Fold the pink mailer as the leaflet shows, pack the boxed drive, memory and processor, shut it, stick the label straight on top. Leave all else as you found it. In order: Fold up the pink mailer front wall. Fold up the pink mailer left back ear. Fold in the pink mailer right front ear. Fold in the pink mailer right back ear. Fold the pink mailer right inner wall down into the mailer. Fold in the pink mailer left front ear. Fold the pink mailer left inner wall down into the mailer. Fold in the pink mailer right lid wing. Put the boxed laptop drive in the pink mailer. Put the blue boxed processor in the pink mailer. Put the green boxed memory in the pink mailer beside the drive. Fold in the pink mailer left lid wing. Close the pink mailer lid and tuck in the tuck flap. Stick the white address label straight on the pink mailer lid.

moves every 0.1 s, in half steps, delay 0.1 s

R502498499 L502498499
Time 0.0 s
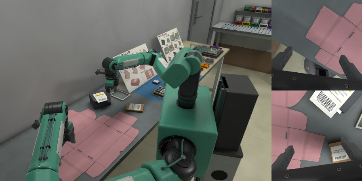C531 R464668512499600499522501598110e533628573 L427664395500600500520500598110e450622306

E490497
E465491
E432483
E406477
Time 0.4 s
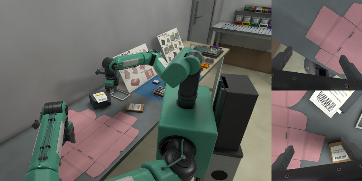C531 R464668512500600499522501598110e533628573 L427664395500600500520500598110e450622306

E397475
E409477
E439484
hold
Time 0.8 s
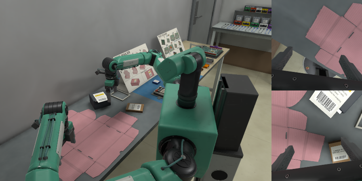C531 R464668512500600499522501598110e533628573 L427664395500600500521500598110e450622306

hold
hold
hold
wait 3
B497493498
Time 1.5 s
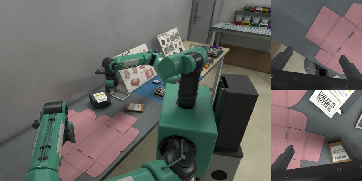C531 R464668512500600499522501598110e533628573 L427664395500600500521500598110e450622306

B491480493
B485467487
B482459484
B482458484
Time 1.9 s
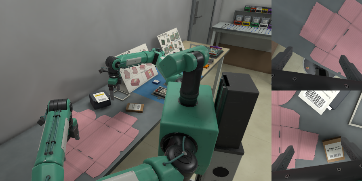C531 R471668521500600500524500597110e542628580 L432664404500600501523499597110e453621315

B485465488
B490478492
hold
hold
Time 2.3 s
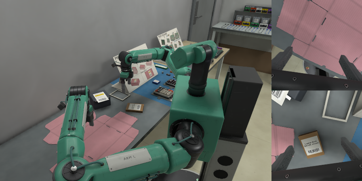C531 R486668539499600499528501596110e558628594 L442663425500600500526500596110e459622333

hold
hold
hold
hold
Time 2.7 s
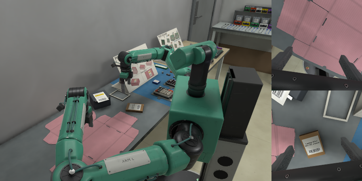C531 R485668538500600500528501596110e558628594 L441664423500600500526500596110e459622333

hold
hold
E505501
E525503
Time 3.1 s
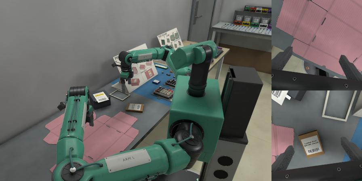C531 R485668538500600499528501596110e558628594 L442664424500600500526500596110e459622333

E550506
E568508
E564507
hold
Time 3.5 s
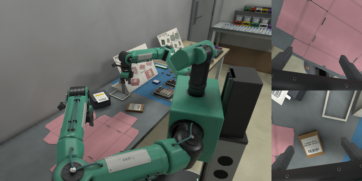C531 R485668538500600499528501596110e558628594 L442664424500600500526500596110e459622333

hold
hold
hold
hold
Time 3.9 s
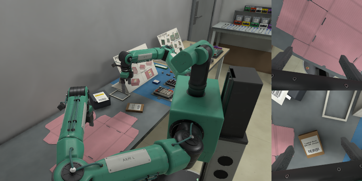C531 R485668538500600499528501596110e558628594 L442664424500600500526500596110e459622333

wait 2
B499498501
B497488506
B493473515
B490460523
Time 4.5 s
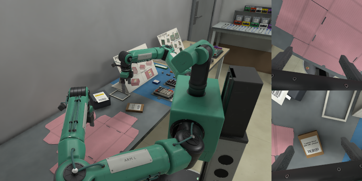C531 R485668539500600500526500596110e558628596 L443664424500600501525499597110e461622334

B489455525
B489456524
B491465520
B495481511
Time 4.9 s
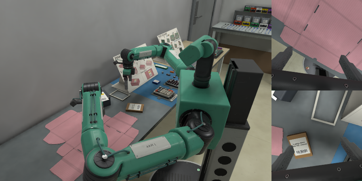C531 R488668549499600499520501598110e555628611 L453663432500600500519500598110e478621342

hold
hold
hold
hold
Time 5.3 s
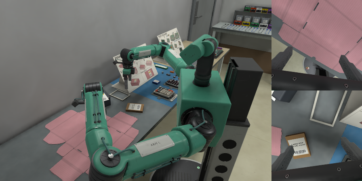C531 R487668551500600500518500598110e554628614 L455664432500600500517500599110e482622344

hold
hold
hold
hold
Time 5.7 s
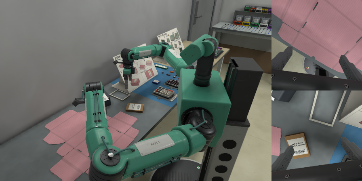C531 R488668551500600499518501598110e554628614 L456664433500600500517500599110e482621344

R502502474500518500460 L486518505509510496460
R503508447499536503500 L469540511520518491460
R500512421499542503500 L454560514525520490460
R499514406500544500500 L446570517525522490460
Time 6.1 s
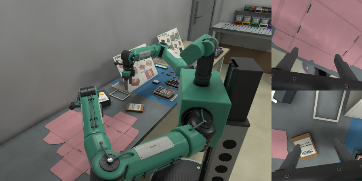C531 R488670544498600499535501594070e551627613 L451670435505599510525489596073e482626343

R501516401500544500500e423486461 L442576522525522490460
R502518402499542503500e428480457 L445576523523520492460
R503516401499542503500 L457574519524522493474
R503516401498544501500 L471568515524522493500e493550514
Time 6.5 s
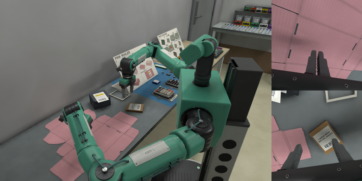C531 R487674522498600500564501577070e535624605 L438687439515595526539470587000e479639346

R501514401497544502500 L488556511523520492500e498546508
R501516401498542504500 L500546507523518492500e501540504
R502518402499542503500 L504532502514512495500e503528501
R502516402498544501500 L502522499504504499500
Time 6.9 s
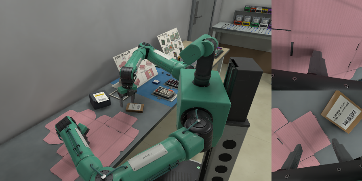C531 R487677503497600500583503556070e518621590 L436698441525589538548455575000e479649347

R502514402498544501500 L503520501
R502516402498542501500 L503522501
R500518403499542503500 L503522501
R498518405499542503500
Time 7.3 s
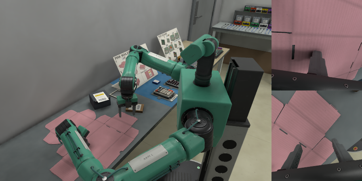C531 R487681478496600501598503522070e503620571 L435701441526588540550453573000e479651347

R500516403497544502500
R500518403497544502500e466498403
R498520405499542503500
R497524410499542503500
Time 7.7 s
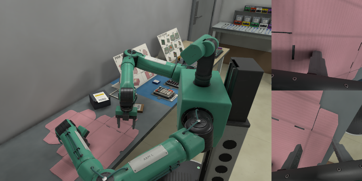C531 R487686456495600502599505489070e493620549 L435701441526588540549452573000e479651347

R496538437498542501500
R493548468497542502500
R493542493497542502500
R494530502498540501500
